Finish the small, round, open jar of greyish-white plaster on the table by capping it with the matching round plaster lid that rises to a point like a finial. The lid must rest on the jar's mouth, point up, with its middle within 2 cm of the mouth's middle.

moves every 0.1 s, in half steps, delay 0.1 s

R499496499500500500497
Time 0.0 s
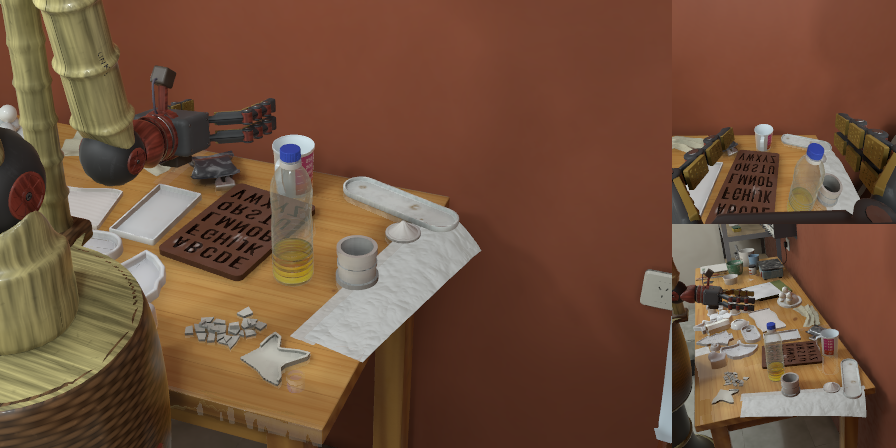C533 R464687622545520587589486456132e419574535

R507490493496504499500
R521482484489508495492
R537472475481512491500
R553464467474516490487
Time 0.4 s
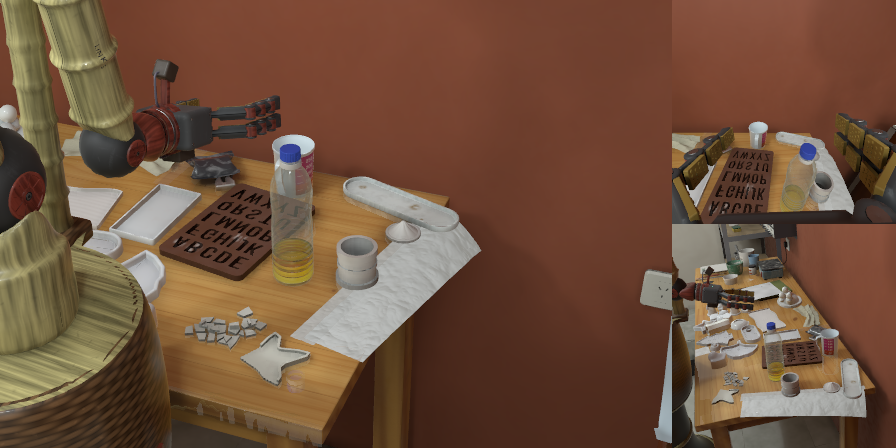C533 R469685619550524583586480453131e417570531

R564462467469518490500
R573466467466518493486
R580474473466518495500
R586482479466518498492
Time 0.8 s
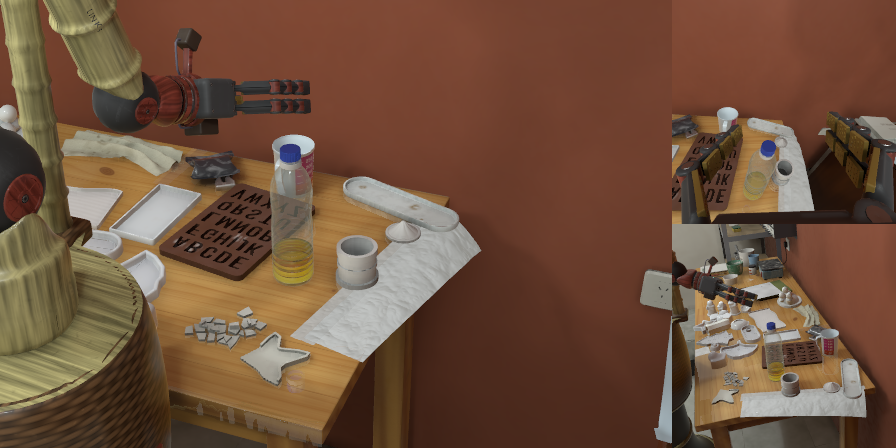C533 R483678612561539569579464450113e412561521

R593498489463516501500
R596514500463514504490
R592534513465510508500
R584550524465508511489
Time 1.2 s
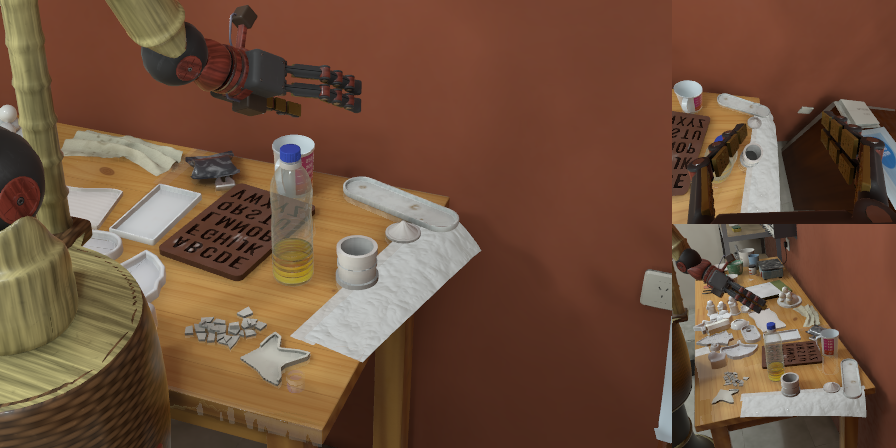C533 R503681612565556551576455453100e419558529

R576562533468506514500
R565570542472502515490
R554576545475498518500
R545580548479496519490
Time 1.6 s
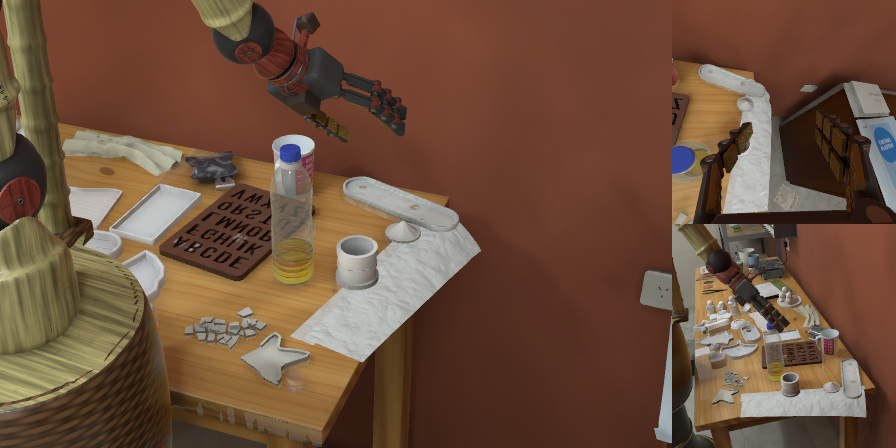C533 R518696620558573537581455462087e437562547

R536580550485494522500e582548582
R530580550489492520500
R526572549495490520500
R520570546499488518500
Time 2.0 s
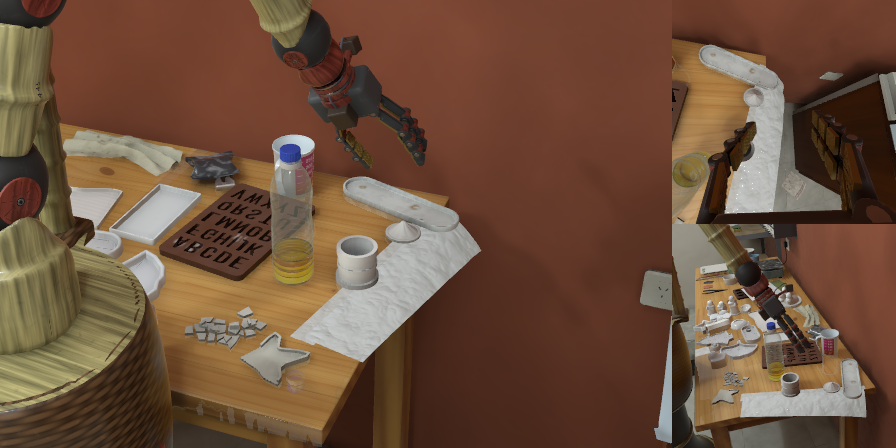C533 R526714631544584532589465470080e453571563

R517566543501488517500
R514572546505486518500
R513580553509482520500
R512582555513480518500
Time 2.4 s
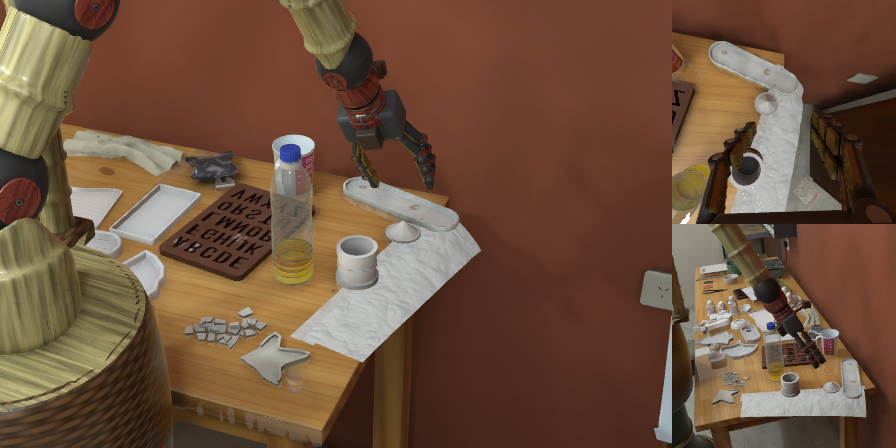C533 R530732643526588539596480481080e466583571

R509578552516480515500
R506564544517484511500
R501550534516488507500
R499528518510492504500
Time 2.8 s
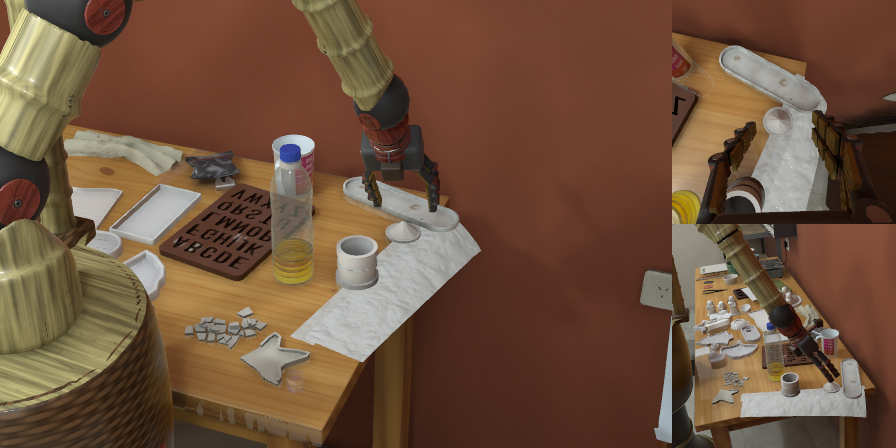C533 R531746652515586550599489490080e474600574

hold
hold
hold
R497498500501500499500
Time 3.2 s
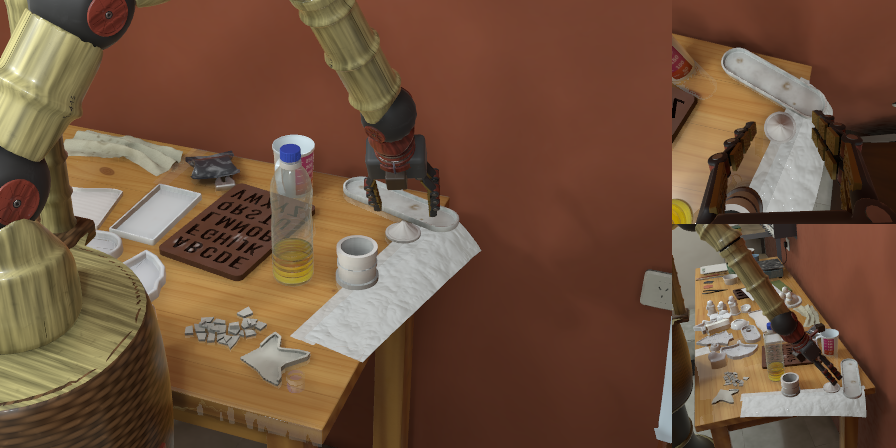C533 R531746652514585551599489491080e475603574

R497498500
R496504502500502500495
R496518510500508500500
R495538517500512500494
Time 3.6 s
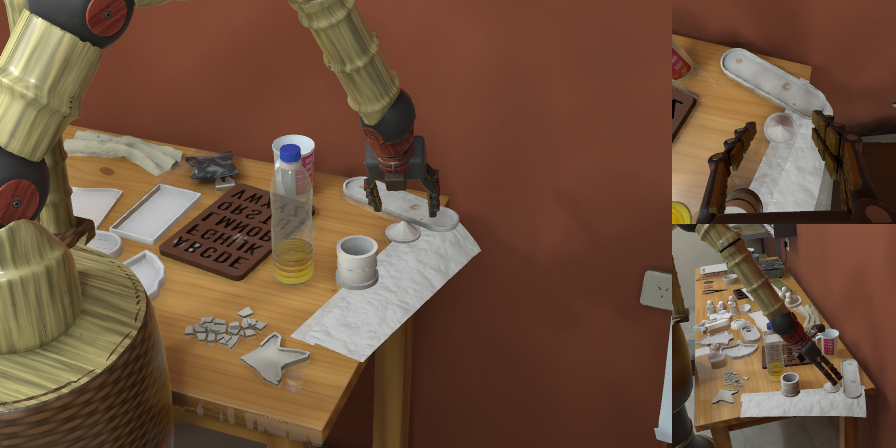C533 R532748653515585551599489488080e474604575

R495548517500512500500
R496546513500510497500
R496534507
R496522499501502499476
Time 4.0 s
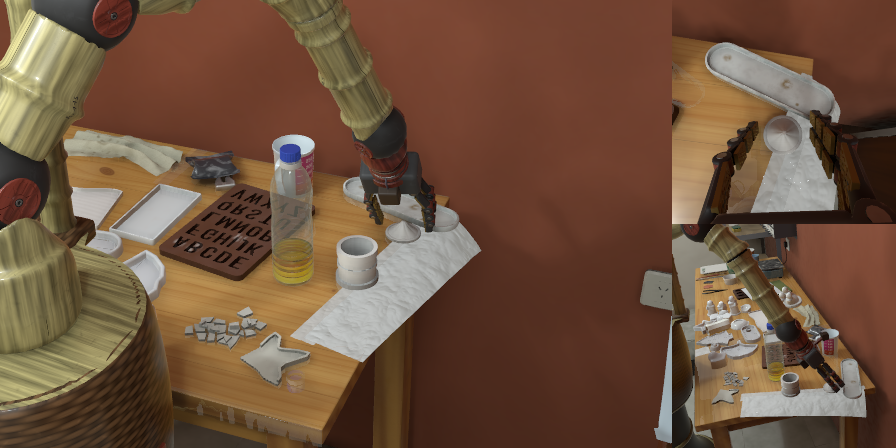C533 R531758656519585549598489482074e474613579

R497508497
R497502497
hold
hold
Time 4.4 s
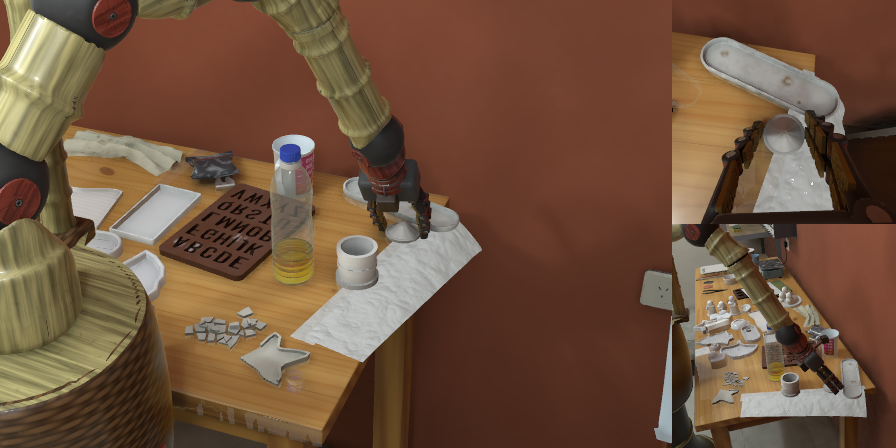C533 R531759656519585550598489482059e474615579

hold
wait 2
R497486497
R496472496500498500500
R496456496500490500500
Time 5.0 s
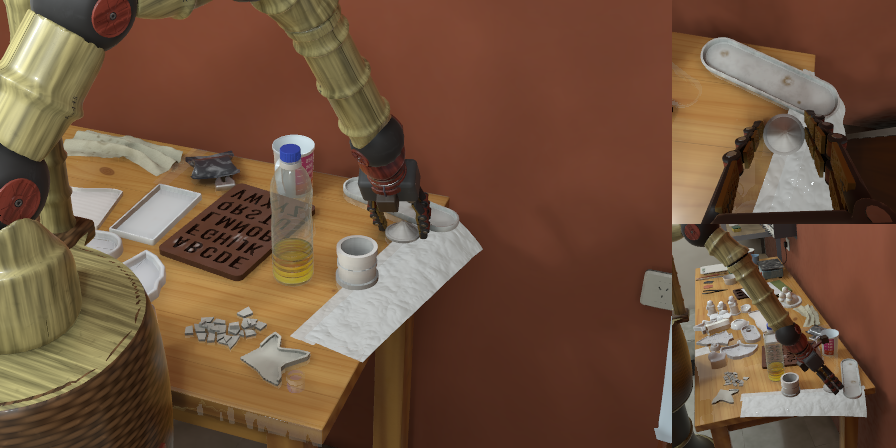C533 R531757656519585550598489482059e474613578

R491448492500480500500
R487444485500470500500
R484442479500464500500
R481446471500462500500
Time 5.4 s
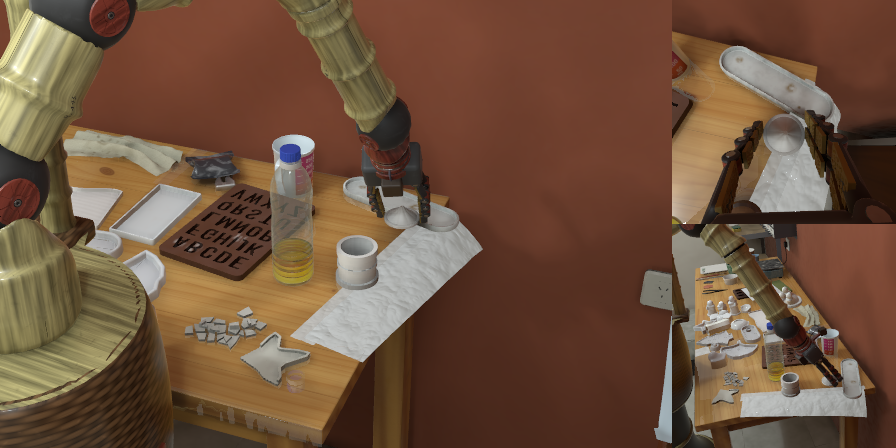C533 R529747654510585552599488501060e475604575

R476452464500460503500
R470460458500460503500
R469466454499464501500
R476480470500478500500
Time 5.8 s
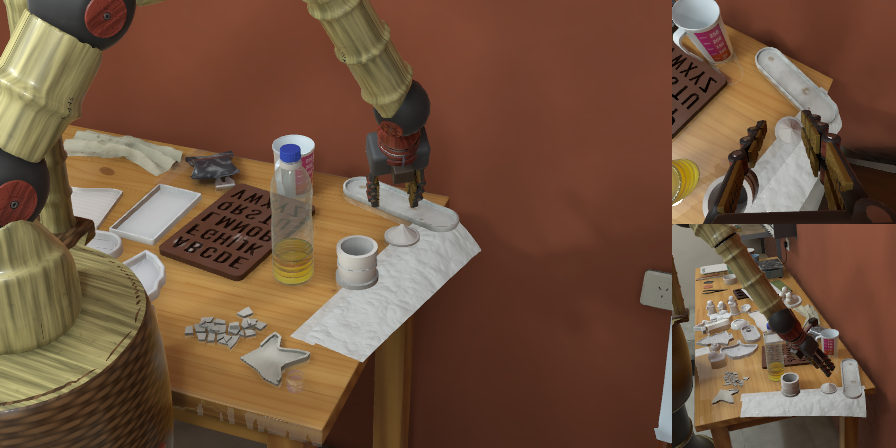C533 R525739647497585553596489524050e476597568

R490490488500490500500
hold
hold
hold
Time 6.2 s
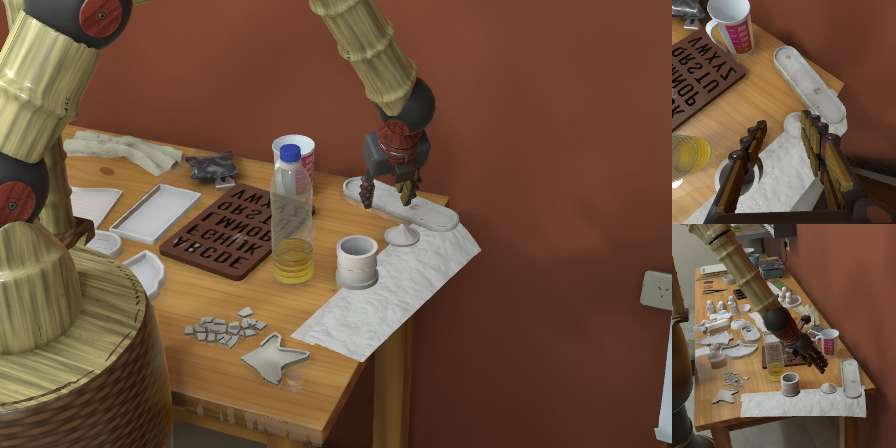C533 R524738644493585552594489531050e477596568

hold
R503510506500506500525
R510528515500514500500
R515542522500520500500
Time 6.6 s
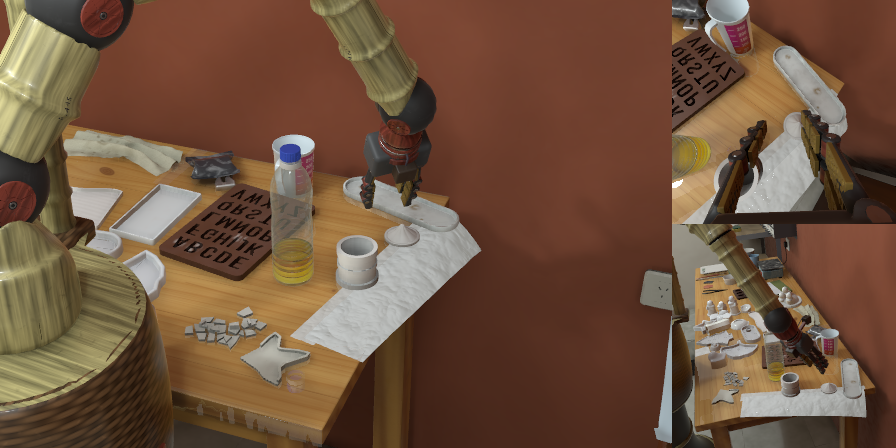C533 R525741646495585552596489527050e477599569

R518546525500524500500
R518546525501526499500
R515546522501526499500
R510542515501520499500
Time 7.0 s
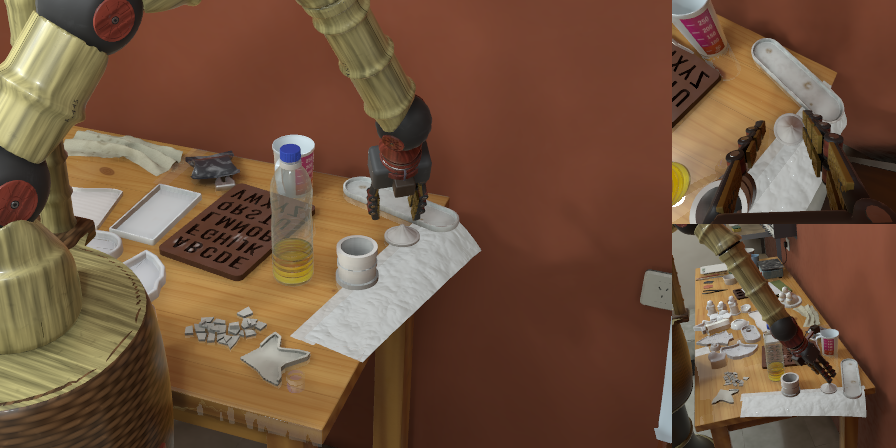C533 R528750651503585553599489512061e478607574

R509538511501512499500
R504530504
R500522500499502499475
R499510499
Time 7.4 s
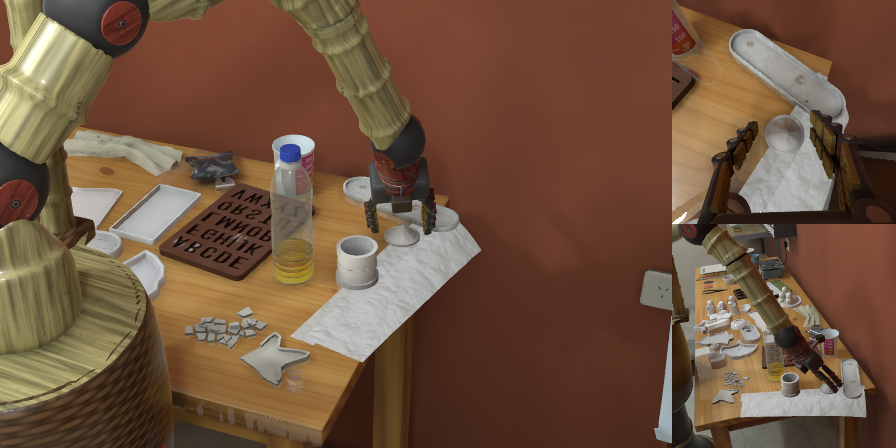C533 R530758653506585552599489505075e480613576

R497504500
hold
hold
hold
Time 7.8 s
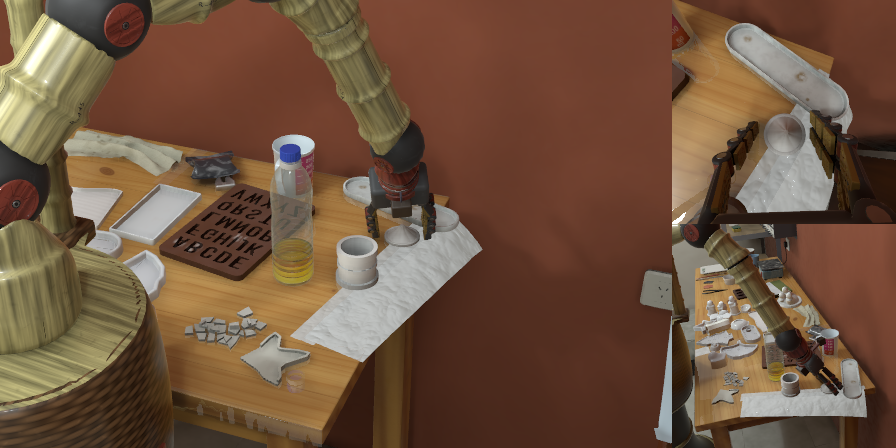C533 R530759653507585552599489505065e480614577

hold
hold
hold
hold
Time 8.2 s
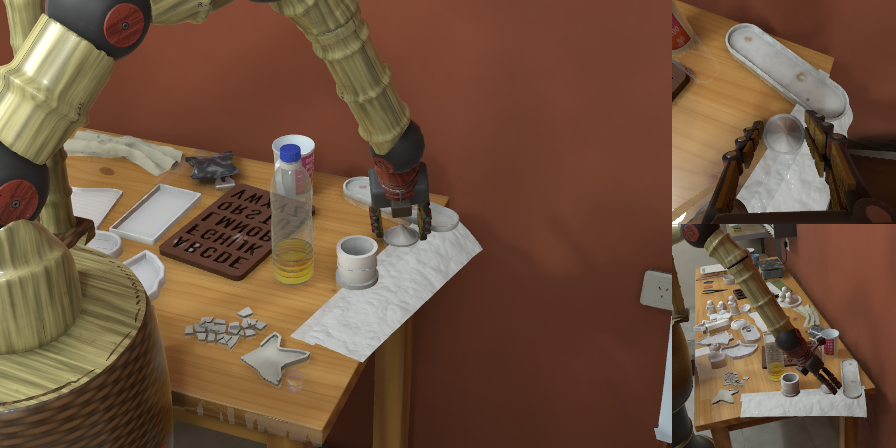C533 R530759653507585552599489505059e480614577

R497486497
R496474496
R496454496501494499500
R491442492500484500500
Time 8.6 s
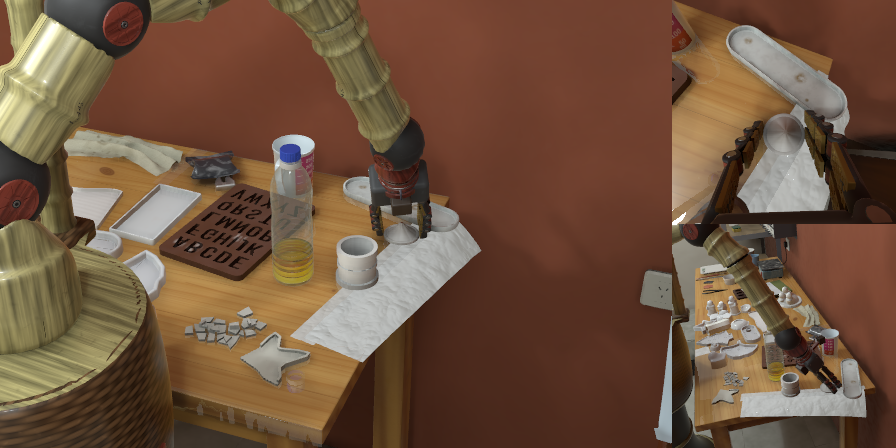C533 R530757653507585552599489505059e479611576

R487432482501474501500
R479432472501470501500
R475438463500468500500
R467446456499468501500
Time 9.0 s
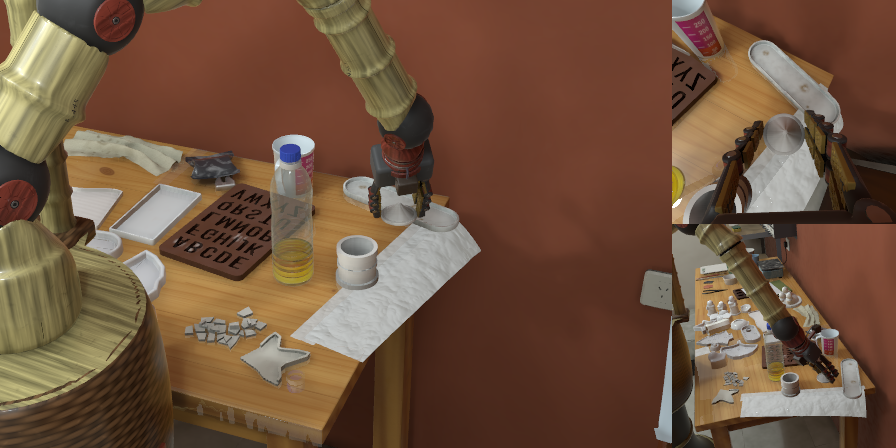C533 R527742648497585553596488525059e478600570

R463460449499468501500
R461472445500470503500
R463484449500476503500
R472490460499482501500
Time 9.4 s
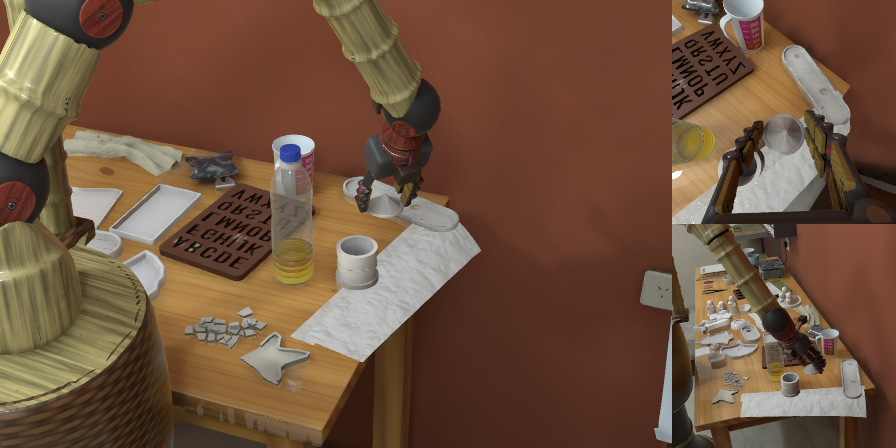C533 R520736638486585551589489544059e477594564

R482494478
R491496492500496500500
hold
hold
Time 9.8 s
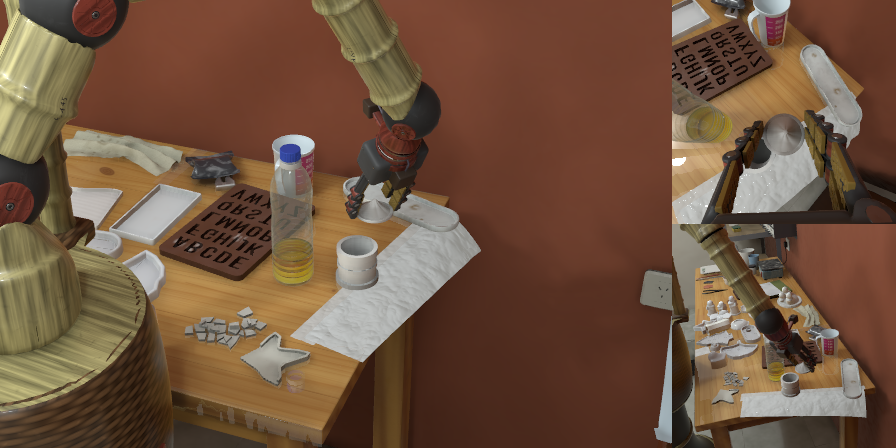C533 R518736635483585550587489548059e477593563

hold
hold
R497494497
R496492496
hold
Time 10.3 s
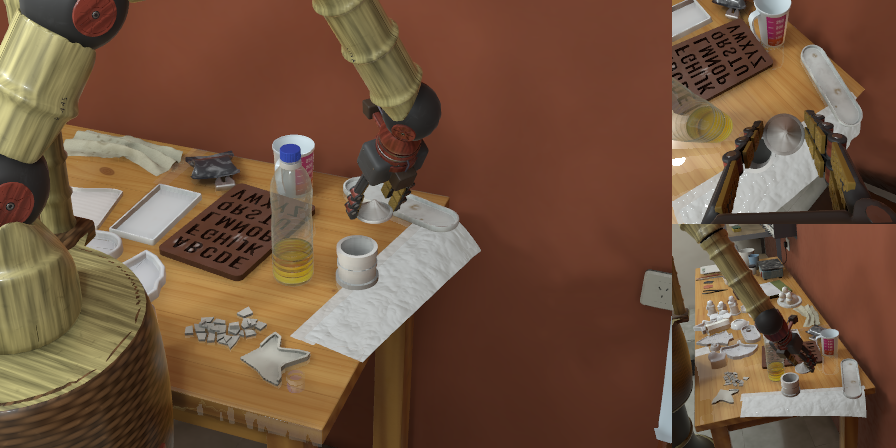C533 R518736635483585550587489548059e477593563

hold
hold
R487498482
R475500465
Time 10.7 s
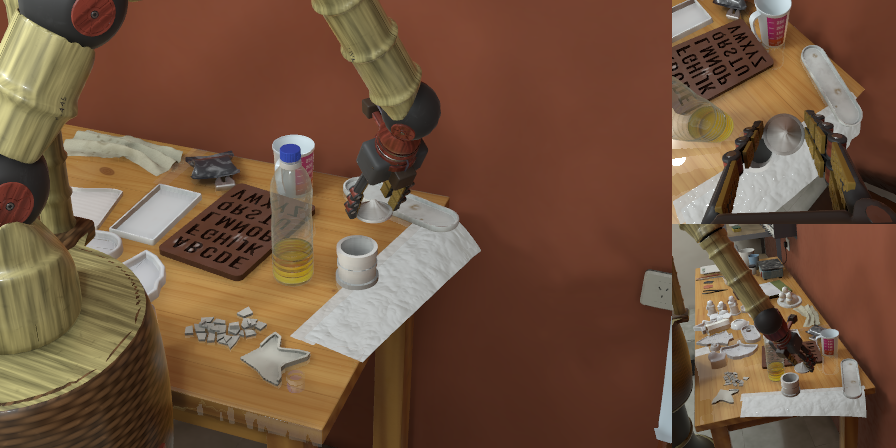C533 R517736634483585550587489548059e476593562

R467506453
R469512451
R476520464
R487522479
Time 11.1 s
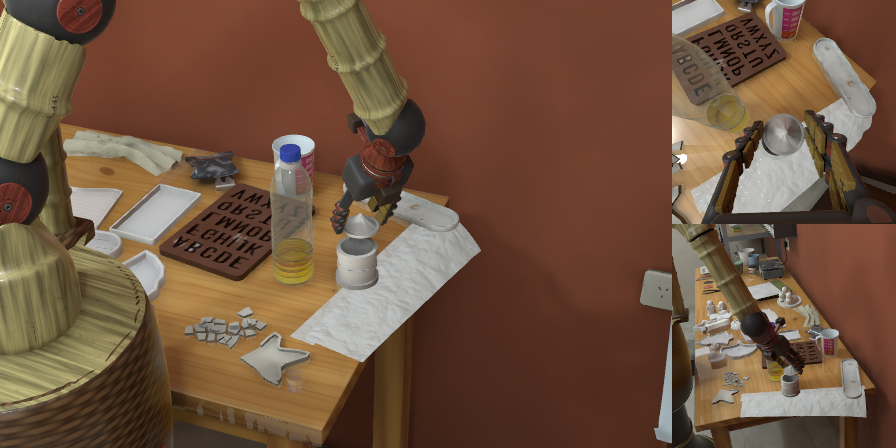C533 R511739625484585551587489547059e475591558

R496522493
R497518497
R496514499
R496508499
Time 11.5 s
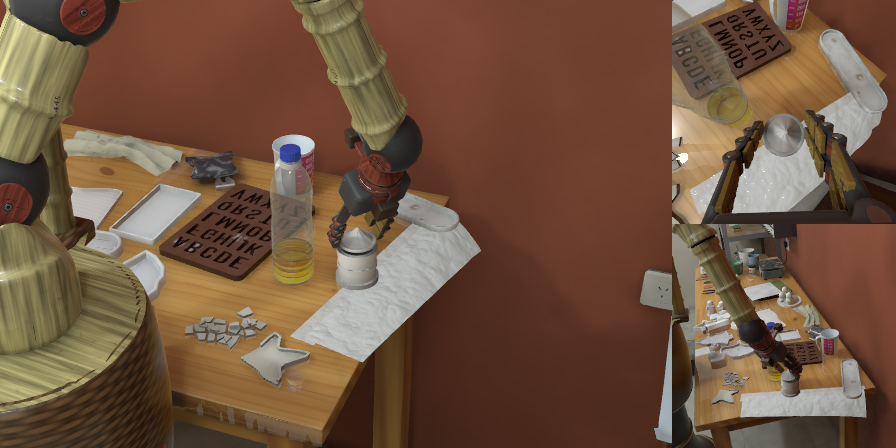C533 R511744624483585550587489548059e477594559

hold
hold
hold
R497498497500500500511
hold
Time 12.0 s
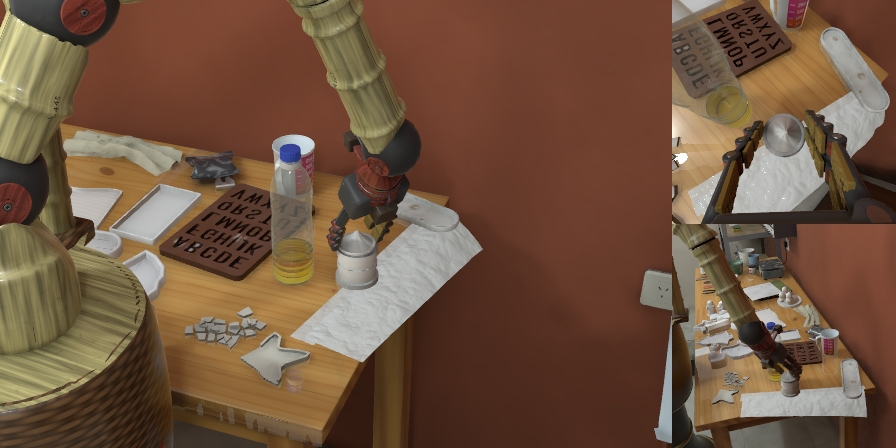C533 R511744624484585550587489548059e477595559

hold
R497498500
hold
hold
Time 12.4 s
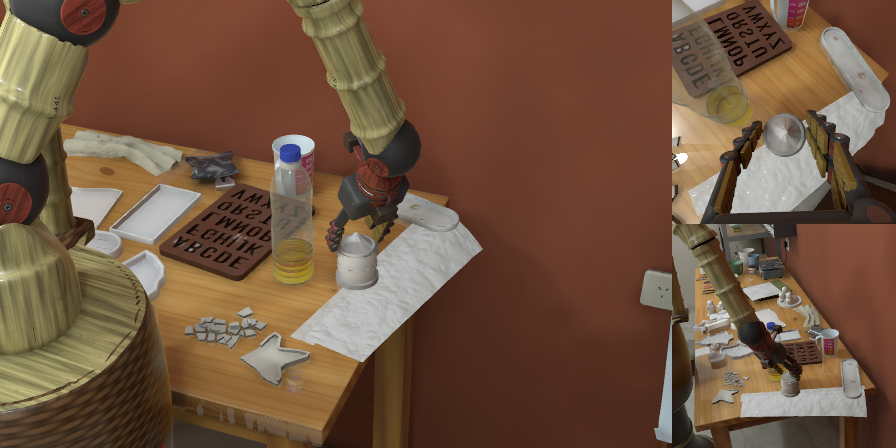C533 R511744624483585550587489548070e477595559

R499492499
R497480497
R501462496
R507442490
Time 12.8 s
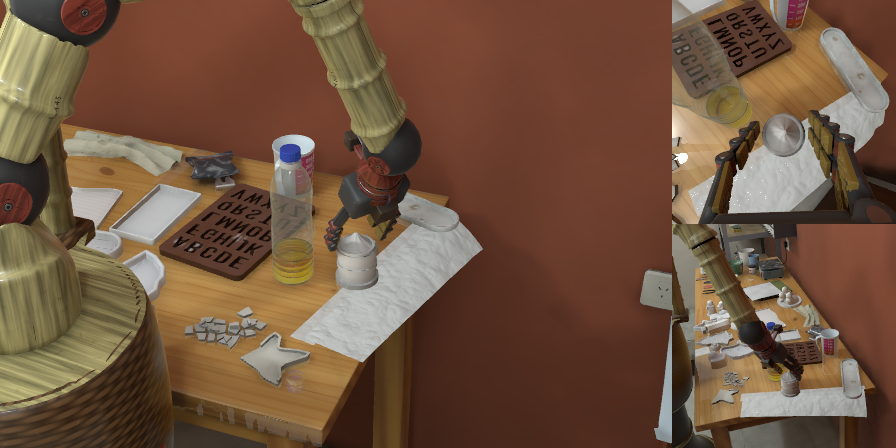C533 R511741624484585550587489548070e476592558

R518426484
R529416475
R539418468
R539432468
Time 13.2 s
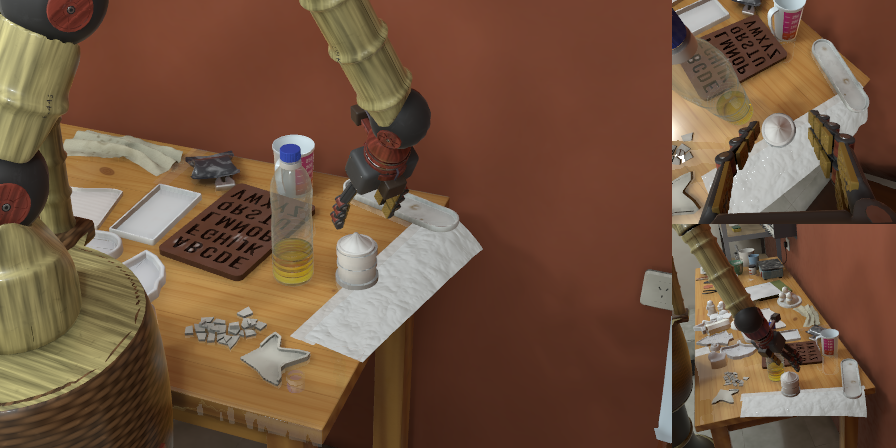C533 R516727620484585550587488547070e473583552

R530452474
R517474485
hold
hold
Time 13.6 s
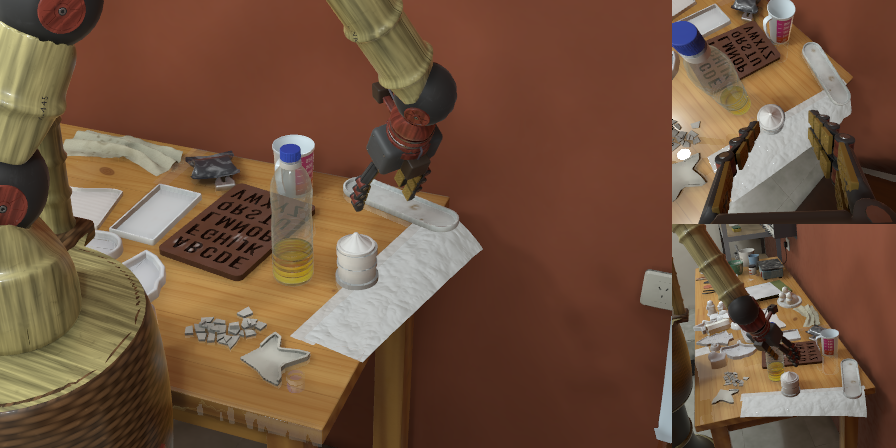C533 R522719615484585550587489548070e473580548

hold
hold
hold
hold
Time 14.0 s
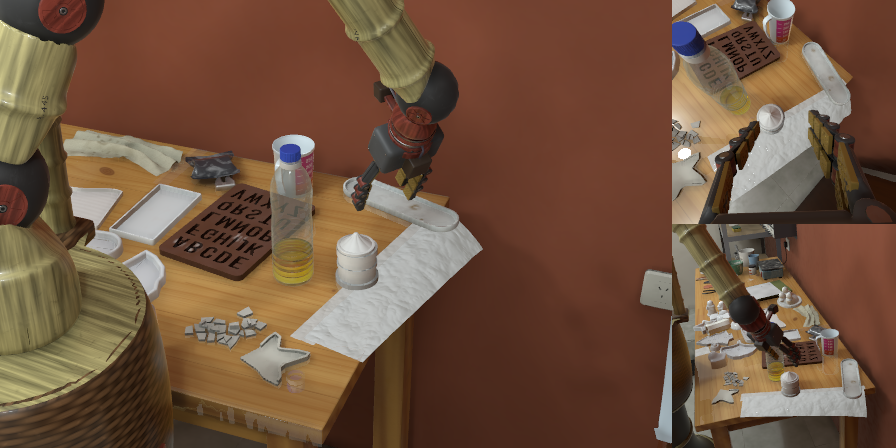C533 R522719615483585550587489548070e473580548

hold
hold
hold
hold
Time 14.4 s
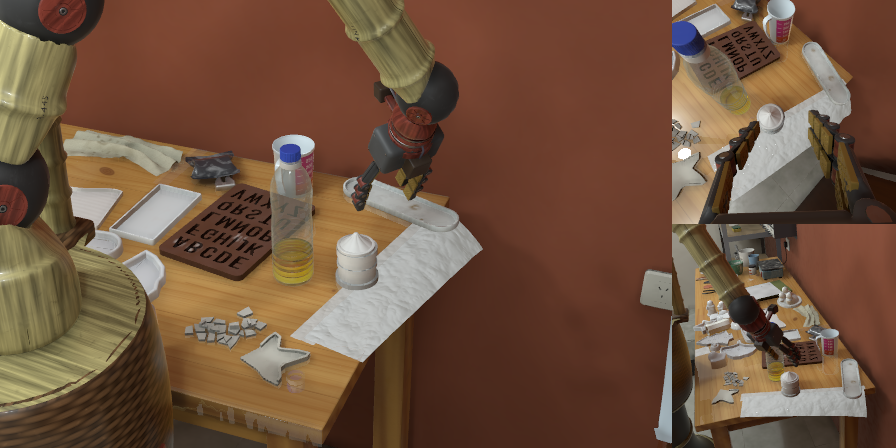C533 R522719615483585550587489548070e473580548

hold
hold
hold
hold
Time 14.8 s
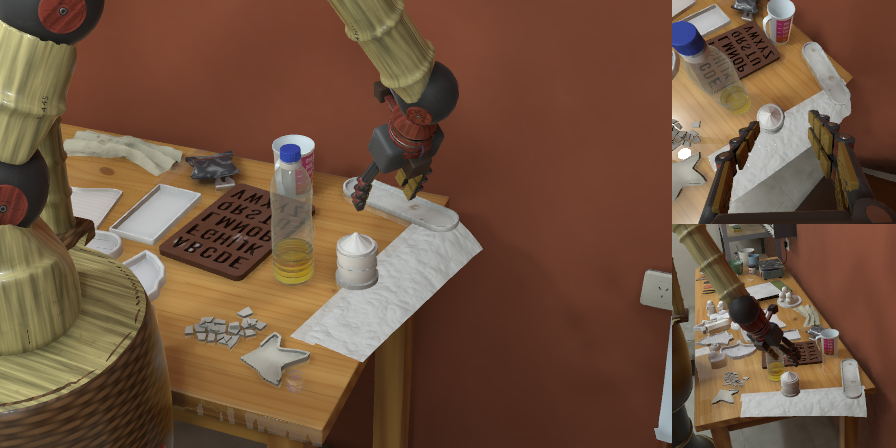C533 R522719615483585550587489548070e473580548

done
